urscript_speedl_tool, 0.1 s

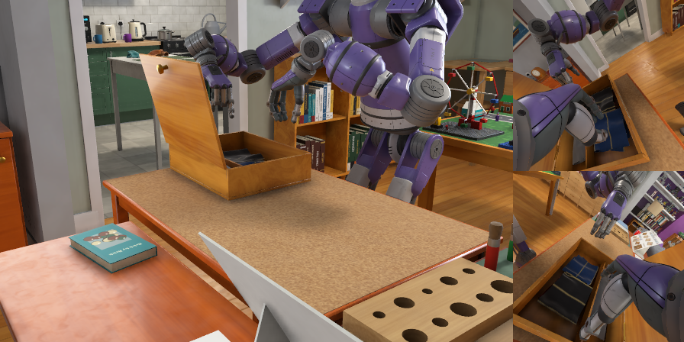R -105 286 1509, -1 100 0, 53 0 -84, 71, tips 15 -11 123, 15 105 124, 6 43 75, -10 40 67. L 86 278 1379, -1 100 0, 70 1 -71, 22, tips 15 -28 124, 21 -65 126, 4 -65 125, -13 -66 121. Base. Camera 1239, 0 30 95, 100 1 0

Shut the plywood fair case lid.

speedl(in_tool([-0.036, 0.038, -0.081, 0.00, 0.00, 0.00]), a=5) # right
rq_move(120) # right
set_thumb([0.000, 0.038, 0.002]) # right
set_index([0.004, -0.034, 0.001]) # right
set_middle([0.000, 0.000, 0.000]) # right
set_ring([0.000, 0.000, 0.000]) # right
speedl(in_tool([0.006, 0.071, -0.003, 0.00, 0.00, -0.04]), a=5) # left
rq_move(141) # left
set_thumb([0.000, 0.053, 0.000]) # left
set_index([0.000, -0.059, 0.000]) # left
set_middle([0.000, -0.054, 0.000]) # left
set_ring([0.000, -0.044, 0.005]) # left
set_base([0.000, 0.000, 0.00])
